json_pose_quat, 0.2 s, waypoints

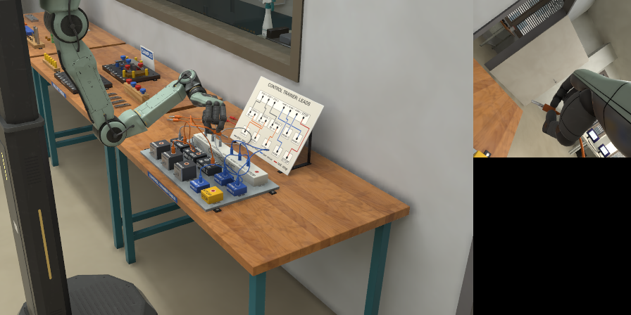R 473 -246 265, -27 -58 -77, 13 -82 56, 1, tips 24 41 129, 24 68 131, 8 54 75, -13 52 67. Base. Camera -450 -1842 1078, 48 76 -44, 85 -53 1
{"arm": {"position": [0.473, -0.246, 0.265], "rotation": [0.303, 0.941, 0.019, -0.151], "gripper": 0.001, "thumb": [0.024, 0.041, 0.129], "index": [0.024, 0.068, 0.131], "middle": [0.008, 0.054, 0.075], "ring": [-0.013, 0.052, 0.067]}, "base": [0.000, 0.000, 0.000]}

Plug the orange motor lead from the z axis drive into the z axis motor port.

{"arm": {"position": [0.475, -0.246, 0.264], "rotation": [0.303, 0.941, 0.019, -0.152], "gripper": 0.000, "thumb": [0.025, 0.049, 0.125], "index": [0.025, 0.062, 0.128]}, "base": [-0.016, 0.000, -0.001]}
